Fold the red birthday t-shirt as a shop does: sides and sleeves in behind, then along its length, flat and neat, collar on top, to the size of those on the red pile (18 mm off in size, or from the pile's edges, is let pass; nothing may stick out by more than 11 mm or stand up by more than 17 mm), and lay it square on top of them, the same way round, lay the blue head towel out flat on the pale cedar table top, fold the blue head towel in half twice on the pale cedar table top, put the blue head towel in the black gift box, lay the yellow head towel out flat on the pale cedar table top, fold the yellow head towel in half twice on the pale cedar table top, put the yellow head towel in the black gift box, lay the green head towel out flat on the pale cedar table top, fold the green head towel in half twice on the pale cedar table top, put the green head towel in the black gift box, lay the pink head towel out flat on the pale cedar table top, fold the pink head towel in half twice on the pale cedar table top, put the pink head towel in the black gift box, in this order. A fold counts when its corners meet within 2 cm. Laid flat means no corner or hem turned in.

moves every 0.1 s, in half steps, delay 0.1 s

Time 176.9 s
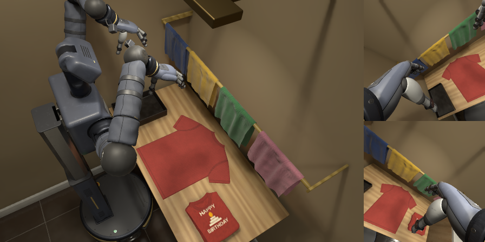C555 R493692420500600500588500548096t515488623i521606624m504606625r487607622l472604602e464665330 L458686470500600500412500452096t515512623i521394624m504394625r487393622l472396602e396660525

hold
B500500498
B500500493
B500500486
B500500479
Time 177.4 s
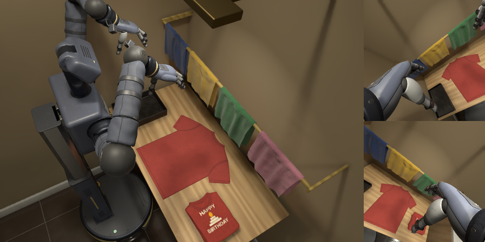C555 R492692419500600500589500546096t515488623i521606624m504606625r487607622l472604602e463665329 L458686469500600500411500454096t515512623i521394624m504394625r487393622l472396602e398660525

B500500472
B500500465
R499500497 B500500458
L501500498 B500500452
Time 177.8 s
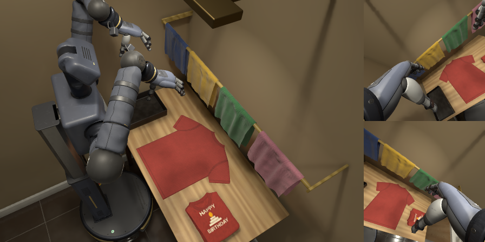C555 R492692409500600500593500537096t515488623i521606624m504606625r487607622l472604602e453665323 L463686463500600500407500463096t515512623i521394624m504394625r487393622l472396602e409660525

B500500447
B500500442
B500500437
B500500432
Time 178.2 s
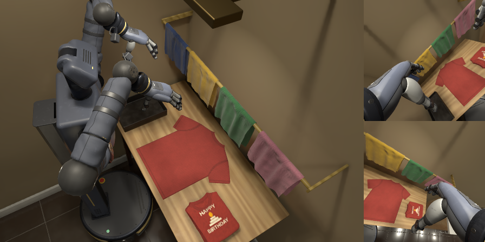C555 R489692396500600500597500523096t515488623i521606624m504606625r487607622l472604602e441666317 L469686453500600500403500477096t515512623i521394624m504394625r487393622l472396602e421660522

R499500497 B500500427
B500500424
B500500421
B500500419
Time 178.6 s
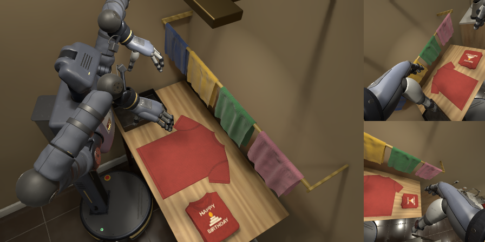C555 R482692377500600500600500502096t515488623i521606624m504606625r487607622l472604602e418666311 L474686437500600500400500498096t515512623i521394624m504394625r487393622l472396602e442660515

B500500416
B500500415
L498500499 B500500414
B500500414
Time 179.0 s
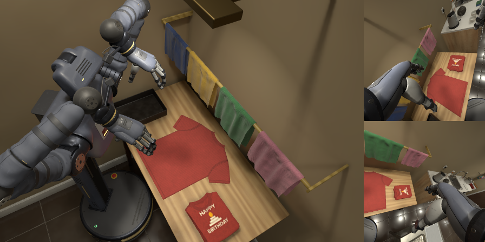C555 R468692358500600500597500477096t515488623i521606624m504606625r487607622l472604602e390666309 L476686418500600500403500523096t515512623i521394624m504394625r487393622l472396602e464660502

B500500414
B500500415
B500500417
B500500419
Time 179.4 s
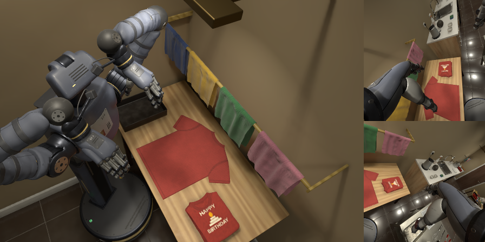C555 R450692342500600500588500453096t515488623i521606624m504606625r487607622l472604602e363666315 L472686398500600500412500547096t515512623i521394624m504394625r487393622l472396602e483660483

B500500422
B500500425
B500500429
B500500433
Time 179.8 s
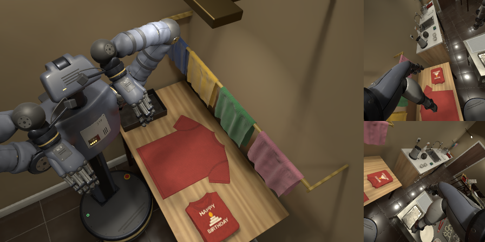C555 R431692333500600500575500434096t515488623i521606624m504606625r487607622l472604602e339666327 L465686382500600500425500566096t515512623i521394624m504394625r487393622l472396602e495660461

B500500438
B500500443
B500500448
R502500501 B500500454
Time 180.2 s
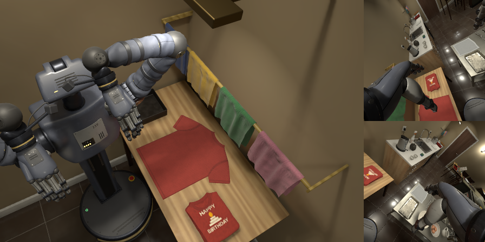C555 R412692328500600500561500420096t515488623i521606624m504606625r487607622l472604602e319666343 L456686370500600500439500580096t515512623i521394624m504394625r487393622l472396602e502660439

B500500461
L502500501 B500500467
R502498501 B500500474
B500500481
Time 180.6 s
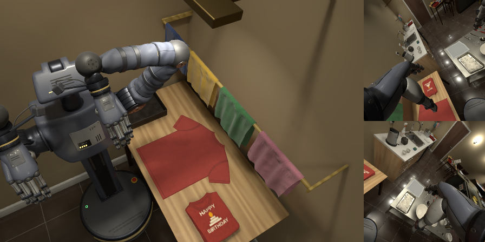C555 R403692327500600500552500415096t515488623i521606624m504606625r487607622l472604602e312666351 L451686364500600500448500585096t515512623i521394624m504394625r487393622l472396602e503660428

R502500501 B500500488
L503500504
R502500501 B508500499
L502498501 B521500500
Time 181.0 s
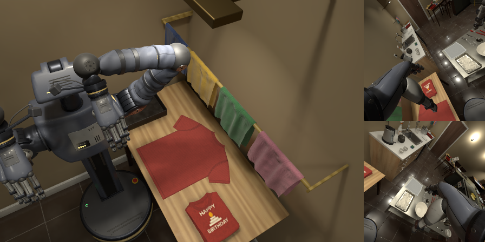C555 R401692327500600500550500413096t515488623i521606624m504606625r487607622l472604602e311666352 L450686363500600500450500587096t515512623i521394624m504394625r487393622l472396602e504660425

B536500500
B548500500
B555500500
B555500500
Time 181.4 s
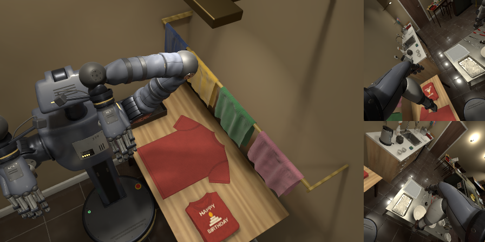C555 R411692310500600500550500413096t515488623i521606624m504606625r487607622l472604602e321665336 L460686346500600500450500587096t515512623i521394624m504394625r487393622l472396602e513660409

B549500500
B538500500
B523500500
B508500501
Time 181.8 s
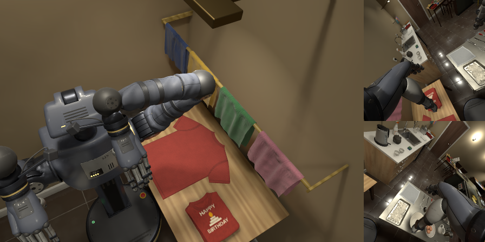C555 R420692294500600501550501413096t515488623i521606624m504606625r487607622l472604602e329665322 L469686330499600501450499587096t515512623i521394624m504394625r487393622l472396602e522660395

B500500505
B499500511
L498500504 B500500519
B500500526
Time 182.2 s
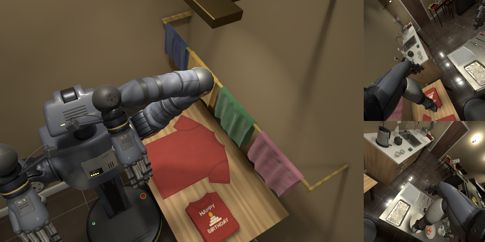C555 R421691297500600500552500414096t515488623i521606624m504606625r487607622l472604602e330665321 L468685334500600500448500586096t515512623i521394624m504394625r487393622l472396602e522660396

R508502493 B500500532
B500500538
B500500544
R499498506 L498498508 B500500550
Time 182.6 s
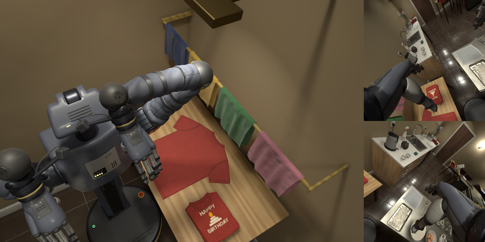C555 R431692296500600500560500420096t515488623i521606624m504606625r487607622l472604602e337665313 L475686338500600500440500580096t515512623i521394624m504394625r487393622l472396602e521660405

B500500556
B500500561
B500500565
B500500569
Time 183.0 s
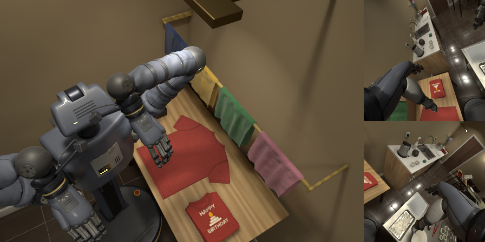C555 R447692300500600500573500432096t515488623i521606624m504606625r487607622l472604602e350665301 L482686349500600500427500568096t515512623i521394624m504394625r487393622l472396602e517660422

B500500573
B500500577
B500500580
B500500582
